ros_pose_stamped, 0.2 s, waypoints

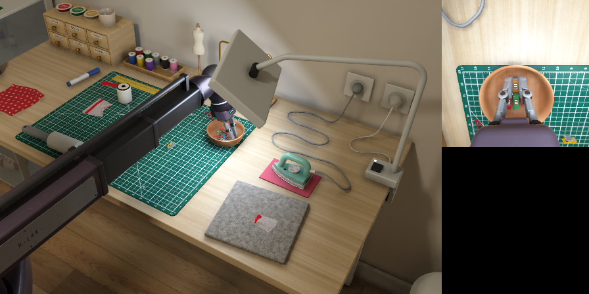R 702 489 27, 24 -22 -95, -67 -74 0, 9. Camera 407 -594 943, 18 74 -65, 97 -23 0
pose: {position: {x: 0.7015, y: 0.4886, z: 0.0269}, orientation: {x: 0.920, y: -0.356, z: 0.155, w: 0.058}}
gripper: {position: 0.0089}

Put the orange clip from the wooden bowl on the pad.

pose: {position: {x: 0.7012, y: 0.4898, z: 0.0297}, orientation: {x: 0.916, y: -0.354, z: 0.178, w: 0.068}}
gripper: {position: 0.0000}
